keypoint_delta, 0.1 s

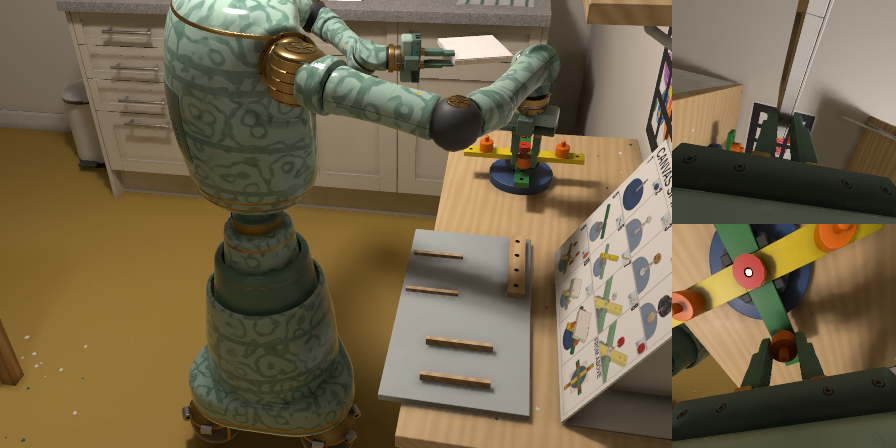R 362 774 1314, 0 100 0, 92 0 -40, 28. L 250 695 1688, 100 3 -4, 3 -100 1, 15. Base. Camera 870, -3 57 82, 100 5 0

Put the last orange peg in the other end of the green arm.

R500506500508499496490499504 L500500500500507500500492501 B500500500
